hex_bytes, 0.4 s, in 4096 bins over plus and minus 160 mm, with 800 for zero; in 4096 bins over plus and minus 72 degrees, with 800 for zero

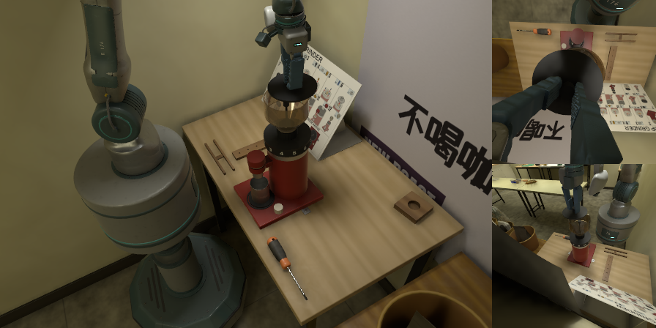R 58 544 793, 0 100 -1, -21 1 98, 22. Base. Camera 980, -7 73 68, 100 10 0

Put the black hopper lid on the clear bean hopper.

87B8958EB800800800DC3800800800
